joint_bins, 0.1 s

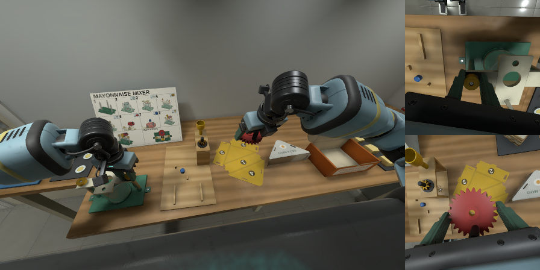R joints 87 55 -67 127 -108 96 61, 421 -229 249, 37 3 -93, 12 -99 1, 89. L joints 89 51 -88 119 -98 89 -123, 379 220 135, 0 1 -100, 20 98 1, 28. Torso joints 512. Base. Head -8 44. Camera 100 -12 581, 71 -10 -69, -14 -99 0

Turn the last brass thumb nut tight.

128 128 128 128 128 128 128 180 128 128 128 129 127 128 121 39 128 128 128 128 128 128
